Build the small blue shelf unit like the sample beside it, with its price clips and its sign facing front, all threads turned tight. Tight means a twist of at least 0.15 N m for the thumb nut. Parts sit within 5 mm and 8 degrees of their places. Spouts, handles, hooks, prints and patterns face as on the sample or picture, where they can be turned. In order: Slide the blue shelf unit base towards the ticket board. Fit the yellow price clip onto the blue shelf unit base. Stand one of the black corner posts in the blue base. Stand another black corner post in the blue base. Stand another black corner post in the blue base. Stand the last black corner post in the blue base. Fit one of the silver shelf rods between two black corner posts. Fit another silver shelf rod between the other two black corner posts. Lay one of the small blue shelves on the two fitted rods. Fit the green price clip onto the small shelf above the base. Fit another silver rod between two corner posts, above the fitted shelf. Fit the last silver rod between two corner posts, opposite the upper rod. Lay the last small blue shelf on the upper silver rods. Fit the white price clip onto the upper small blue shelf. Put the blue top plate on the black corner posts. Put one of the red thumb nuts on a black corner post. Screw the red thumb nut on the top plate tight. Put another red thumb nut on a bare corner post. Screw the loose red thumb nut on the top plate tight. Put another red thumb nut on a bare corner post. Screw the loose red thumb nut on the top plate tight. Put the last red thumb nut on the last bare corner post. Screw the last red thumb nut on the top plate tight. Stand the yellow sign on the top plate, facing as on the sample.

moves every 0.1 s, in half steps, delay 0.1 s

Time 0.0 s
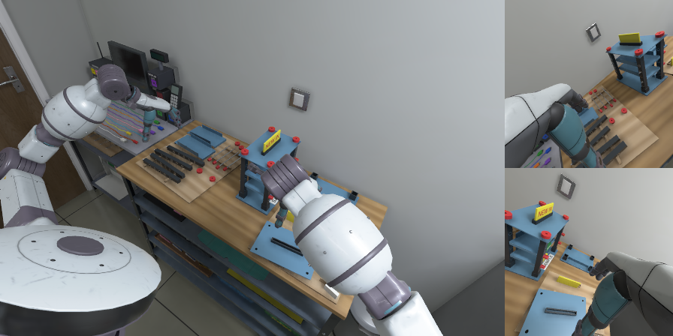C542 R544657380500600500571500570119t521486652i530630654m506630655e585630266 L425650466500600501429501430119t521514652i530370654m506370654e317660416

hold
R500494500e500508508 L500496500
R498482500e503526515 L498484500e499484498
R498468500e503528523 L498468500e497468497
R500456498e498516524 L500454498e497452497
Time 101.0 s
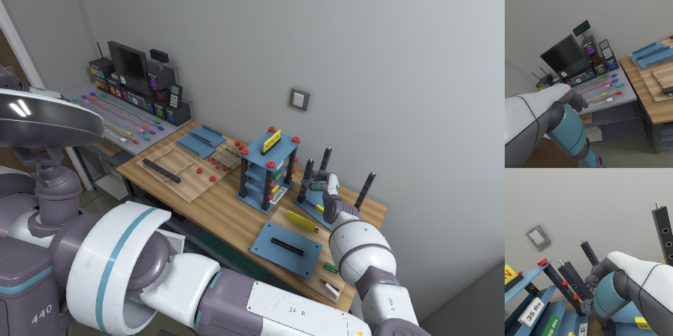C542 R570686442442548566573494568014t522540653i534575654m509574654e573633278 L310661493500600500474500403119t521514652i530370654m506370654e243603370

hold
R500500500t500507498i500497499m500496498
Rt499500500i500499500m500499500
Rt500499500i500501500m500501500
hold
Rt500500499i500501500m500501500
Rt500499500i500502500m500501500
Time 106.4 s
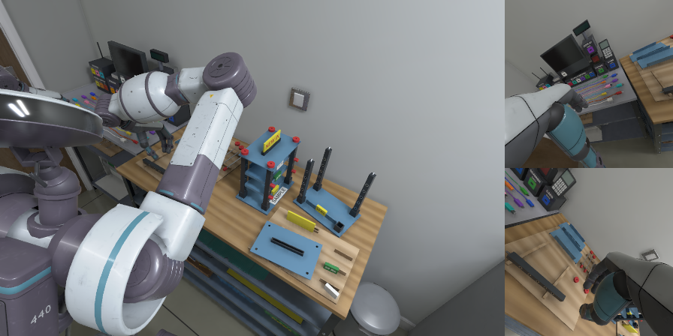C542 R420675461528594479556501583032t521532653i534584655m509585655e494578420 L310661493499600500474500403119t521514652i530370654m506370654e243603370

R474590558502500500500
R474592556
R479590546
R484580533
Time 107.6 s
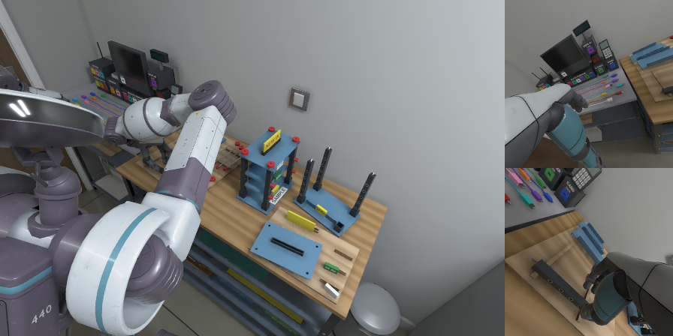C542 R412704477528594480556501583032t521532653i534584655m509585655e480602432 L310661493500600500474500403119t521514652i530370654m506370654e243603370

hold
R500522500
R501544502500498502500
R501550502
R501538502
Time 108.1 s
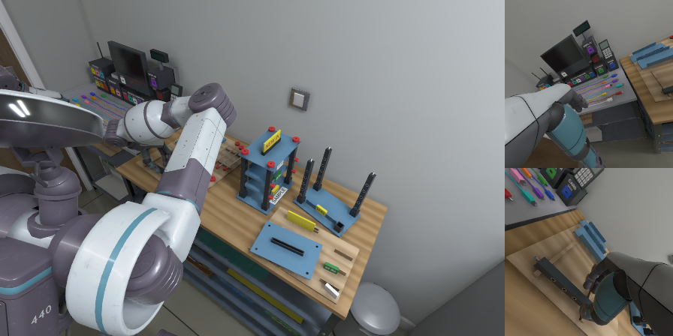C542 R412709477528594480556501583032t521532653i534584655m509585655e480605432 L310661493500600500474500403119t521514652i530370654m506370654e243603370

R498522500
hold
hold
hold
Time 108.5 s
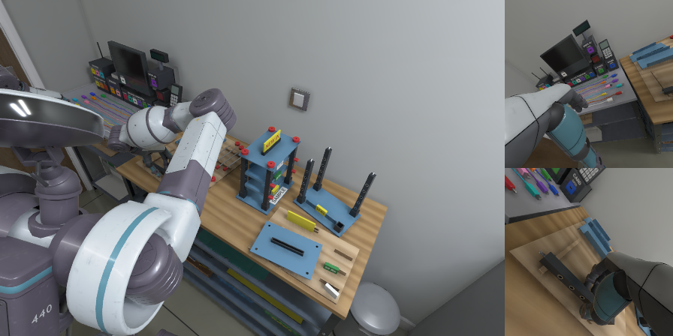C542 R412714477527594480555501583032t521532653i534584655m509585655e480609433 L310661493500600500474500403119t521514652i530370654m506370654e243603370

Rt500503500i500499500m500498500
Rt500506500i500495500m500494500
hold
Rt500505500i500495500m500494500
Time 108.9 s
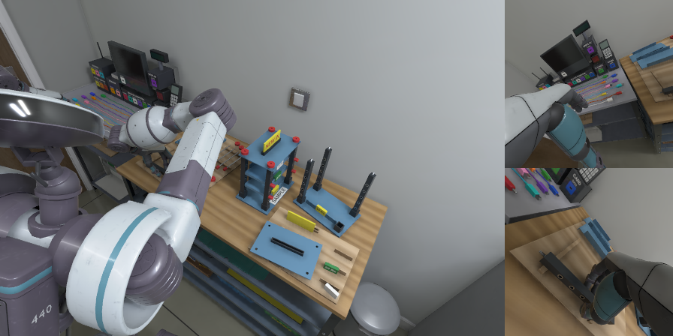C542 R412714477527594480555501583028t521534653i534582655m509583655e480609433 L310661493500600500474500403119t521514652i530370654m506370654e243603370

Rt500505500i500495500m500494500
Rt500505500i500495500m500494500
Rt500505500i500495500m500494500
Rt500504499i500499500m500498499
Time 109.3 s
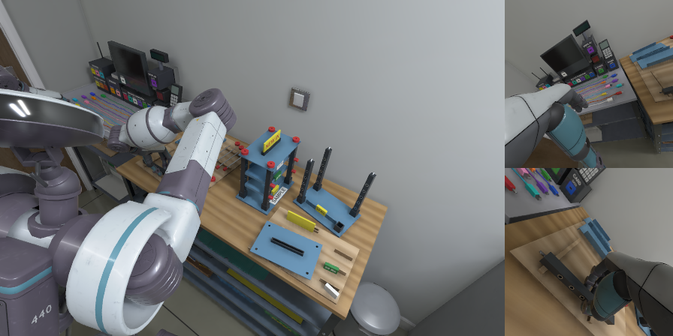C542 R412714477527594480555501583017t521539654i534576655m509576655e480609433 L310661493500600500474500403119t521514652i530370654m506370654e243603370

Rt501509497i499497499m500497498
Rt501515495i499495498m499495497
R500500500t501515495i499494497m499493496
R500492500t501515496i499492498m499492497
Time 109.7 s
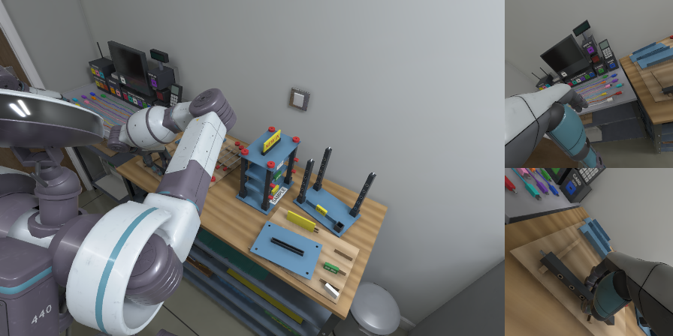C542 R412714477527594480555501583015t522541653i534576655m509575655e480609433 L310661493500600500474500403119t521514652i530370654m506370654e243603370

R500482500i499492498
R500474500e497478497
R500468500
R500460500
